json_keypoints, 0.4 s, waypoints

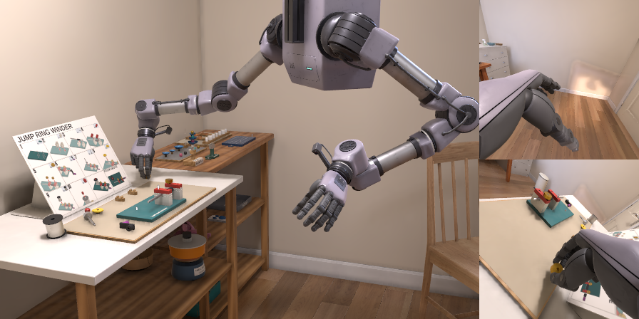R 463 -530 57, 0 0 -100, 43 90 0, 17, tips 15 30 124, 22 61 126, 5 63 125, -12 42 56, -27 39 52. L 244 363 164, 72 -6 -69, -24 -95 -17, 96, tips 15 12 123, 26 -105 124, 5 -106 125, -16 -106 122, -40 -102 103. Base. Camera 779 1558 619, -30 -92 -24, -95 31 -2
{"right": {"points": [462.8, -529.9, 177.4, 454.8, -546.7, 57.5, 470.6, -513.2, 57.4], "thumb": [14.8, 30.0, 123.9], "index": [21.7, 61.3, 125.6], "middle": [5.0, 62.8, 125.1], "ring": [-11.7, 42.1, 56.2], "little": [-27.5, 38.9, 51.7]}, "left": {"points": [156.7, 369.7, 246.7, 229.6, 307.4, 154.1, 257.5, 418.2, 174.3], "thumb": [15.0, 12.0, 123.1], "index": [25.9, -105.4, 124.4], "middle": [5.0, -106.2, 125.3], "ring": [-16.1, -106.4, 121.7], "little": [-39.7, -102.0, 103.2]}, "base": [0.0, 0.0, 0.000]}

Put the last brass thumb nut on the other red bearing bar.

{"right": {"points": [462.4, -529.1, 177.1, 457.5, -539.1, 57.1, 466.9, -519.1, 57.1], "thumb": [16.7, 48.8, 117.7], "index": [20.7, 50.4, 122.2], "middle": [5.0, 54.0, 121.8], "ring": [-11.5, 42.0, 56.2], "little": [-27.2, 38.9, 51.7]}, "left": {"points": [156.2, 370.5, 246.9, 229.0, 308.3, 154.2, 257.0, 419.0, 174.5]}, "base": [-29.0, 60.0, -0.002]}
